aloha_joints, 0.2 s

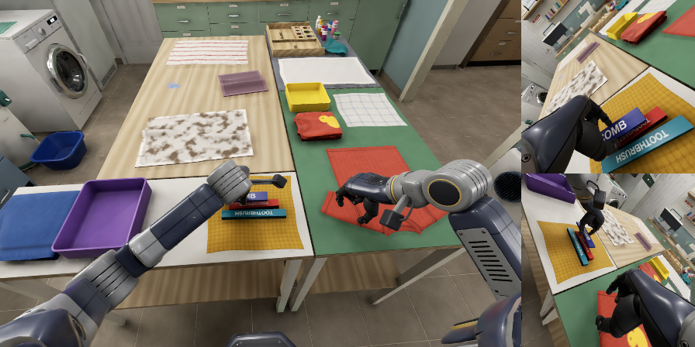R joints 85 52 -80 121 64 -79 -8, 400 -240 125, 0 0 -100, 82 57 0, 28, tips 15 17 124, 15 76 125, 7 44 74, -10 40 66, -22 39 59. L joints 17 40 -66 96 7 -87 52, 510 25 59, 2 0 -100, -100 1 -2, 15, tips 15 -23 124, 15 -63 125, 6 -45 62, -10 -43 56, -22 -42 50. Torso joints 623. Base. Camera 110 -5 621, 65 -3 -76, -5 -100 0
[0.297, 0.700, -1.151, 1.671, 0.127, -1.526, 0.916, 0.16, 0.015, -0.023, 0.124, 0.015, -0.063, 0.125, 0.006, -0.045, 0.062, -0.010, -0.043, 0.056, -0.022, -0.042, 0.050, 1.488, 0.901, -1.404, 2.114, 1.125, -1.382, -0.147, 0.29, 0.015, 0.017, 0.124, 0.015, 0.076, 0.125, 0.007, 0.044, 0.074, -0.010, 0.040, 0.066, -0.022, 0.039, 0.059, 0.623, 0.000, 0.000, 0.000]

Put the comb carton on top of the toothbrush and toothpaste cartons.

[0.220, 0.703, -1.158, 1.650, 0.104, -1.544, 0.982, 0.00, 0.016, -0.036, 0.121, 0.017, -0.052, 0.122, 0.006, -0.045, 0.062, -0.010, -0.044, 0.056, -0.021, -0.042, 0.051, 1.487, 0.901, -1.404, 2.114, 1.125, -1.382, -0.146, 0.29, 0.015, 0.017, 0.124, 0.015, 0.077, 0.125, 0.007, 0.044, 0.074, -0.010, 0.040, 0.065, -0.021, 0.039, 0.059, 0.623, 0.000, 0.000, 0.000]
